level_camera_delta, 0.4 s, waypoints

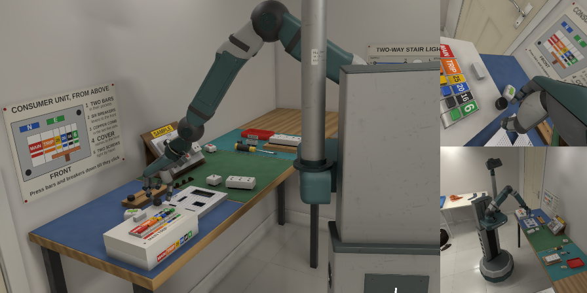R -212 504 1109, 1 100 4, -98 0 19, 21, tips 15 21 124, 15 72 126, 7 44 74. Base. Camera 586, -2 31 95, 100 6 0

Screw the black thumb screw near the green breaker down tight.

R499500497500500500499t501500500i500500499m500500500 B500500500
